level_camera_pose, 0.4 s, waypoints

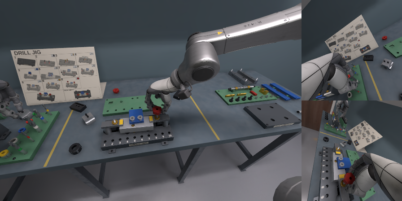R 27 327 323, 0 100 0, -86 0 51, 29, tips 15 27 134, 26 73 135, 7 72 135, -11 46 60. L -438 273 259, 0 100 0, 38 0 -93, 6, tips 16 -34 134, 17 -67 135, 7 -47 80, -11 -43 71. Base. Head -9 41. Camera 465, 0 66 75, 100 0 0
R507582331500600500414500551029t500500500i500500500m500500500r500500500 L390568315500600500538500407006t500500500i500500500m500500500r500500500 B500500500 E500500

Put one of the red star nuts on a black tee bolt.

R507583331500600500414500551014t500514497i498492498m500495498 L391568315500600500538500407006t500500499 E501500
